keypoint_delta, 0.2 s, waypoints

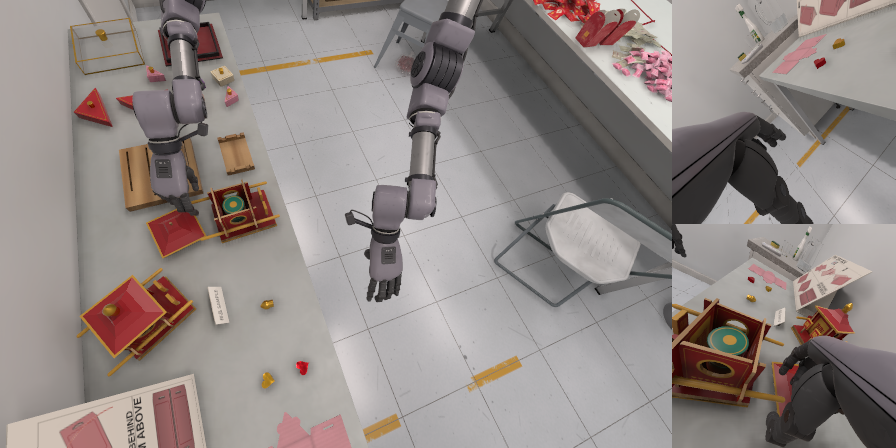R -288 701 382, 8 100 3, 4 3 -100, 35, tips 15 15 121, 24 83 125, 5 48 98, -11 40 66, -27 38 59. L 168 755 214, 0 100 0, -10 0 100, 96, tips 15 12 123, 26 -105 124, 5 -106 125, -16 -106 122, -40 -102 103. Base. Camera 1570, 9 90 42, 99 -10 0

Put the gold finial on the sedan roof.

R500500500498498560502502440t500474503i502523499m500556527r500500500l500500500 L500500500 B500500500
